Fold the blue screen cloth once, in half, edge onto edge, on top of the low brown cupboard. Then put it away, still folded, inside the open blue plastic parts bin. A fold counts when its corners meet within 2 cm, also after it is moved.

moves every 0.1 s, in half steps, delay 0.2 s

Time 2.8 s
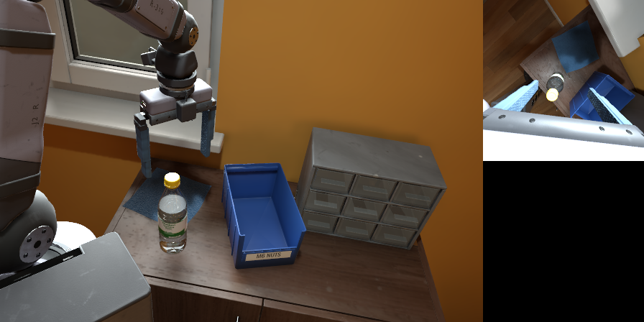C539 R479629406500600499580501560128e450521347

hold
R497510510500508500500
R492528523502522500500
R486552543504538502500
R482572562506556501500
R479586574508568501500
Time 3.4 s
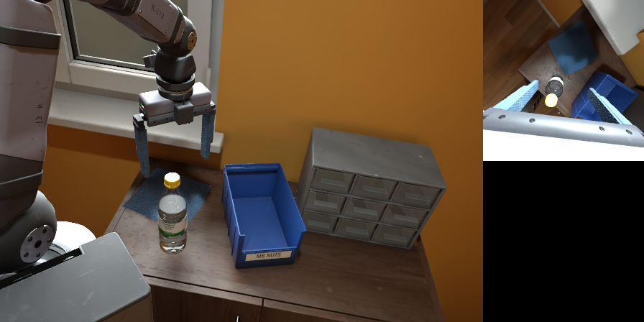C539 R478633409500600500586500550128e451521349

R475592579508572499500
R475590577508570501500
R476584572508566501500
R483568558506554501500
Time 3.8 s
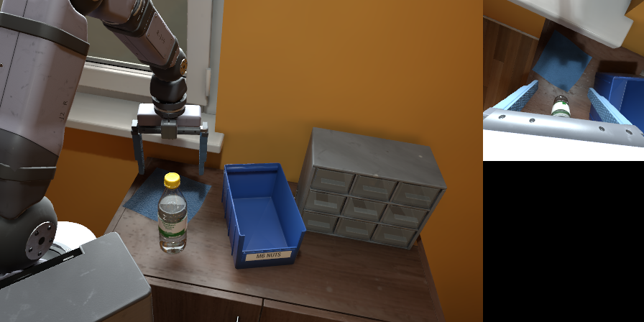C539 R472652425501600504600499502128e454529365

R487546539506536499500
R494524523504520500500
hold
hold
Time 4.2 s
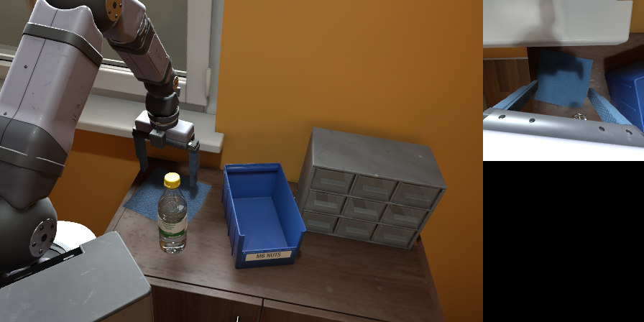C539 R469665436503600507595500467128e454539378

R500500500502500500500
hold
R500500500500500500460
R502510500500500500460
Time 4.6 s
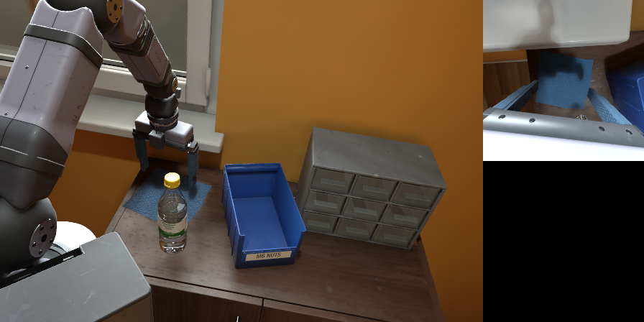C539 R469665436503600508594500466128e454540379

R502526500500500500460
R504542500500500500468
R504552502
R504552500
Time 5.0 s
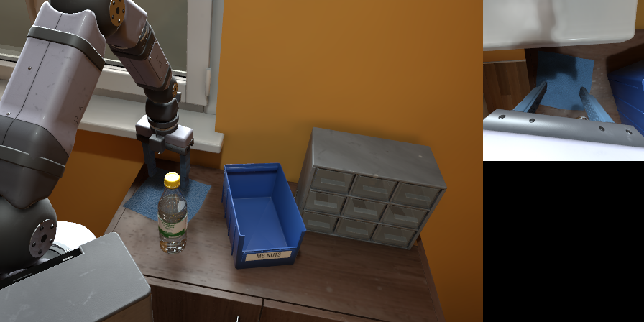C539 R469669436503600508594500466069e454542380

R502546500
R502534500
R500524500
R500518502
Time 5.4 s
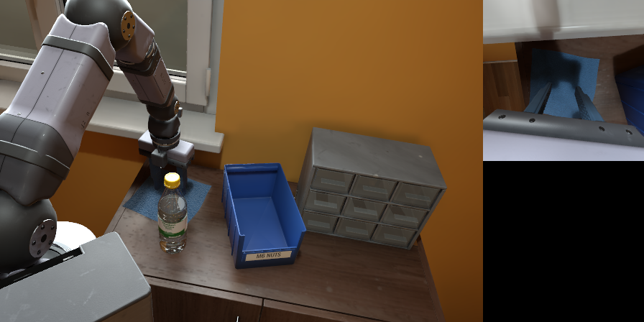C539 R470680436503600508594500466060e456548385

R500518500
R500514500
hold
hold
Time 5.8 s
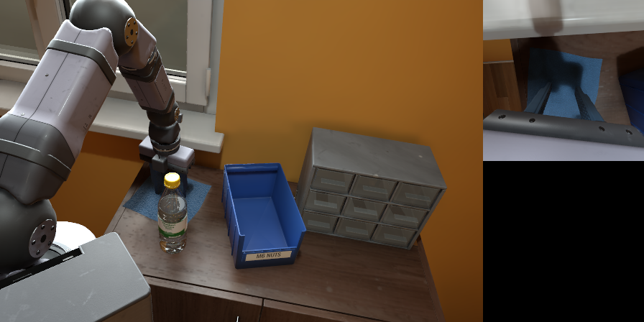C539 R470683437503600509594500466060e457551387

R500508498500502500497
hold
R500508498500500500497
hold
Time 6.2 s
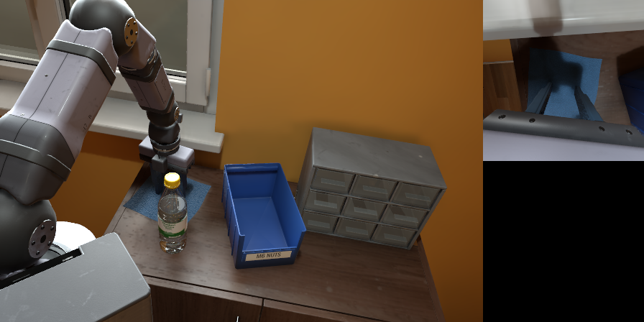C539 R470683437503600509594500465058e457551387

R500508498498500500497
hold
R500508498500500500497
hold
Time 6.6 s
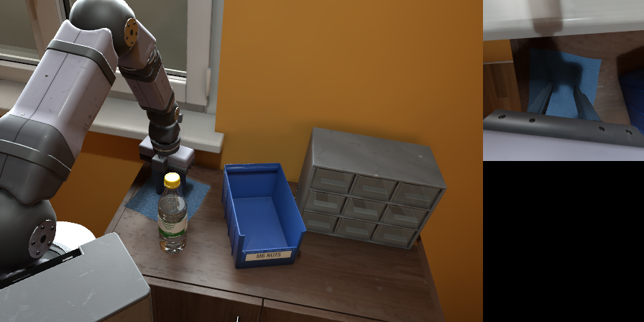C539 R470683437503600508594500465052e457551387

R500508498500500500497
hold
R498508498498500500497
hold
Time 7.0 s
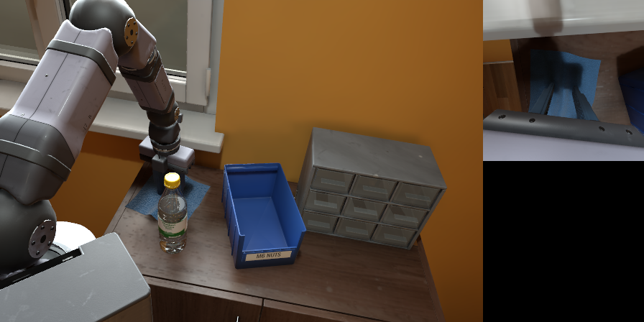C539 R470683437503600509594500465047e457551387

R498508498500500500497
hold
R500508498500500500497
hold
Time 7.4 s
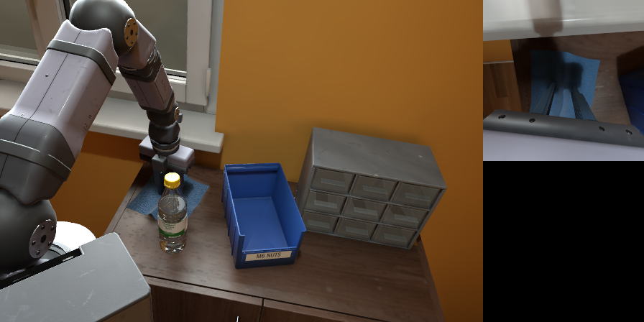C539 R470683437503600508594500465041e457551387

R500508498498500500497
R500506498498500500490
R500502498500500500490
R500498498500500500490
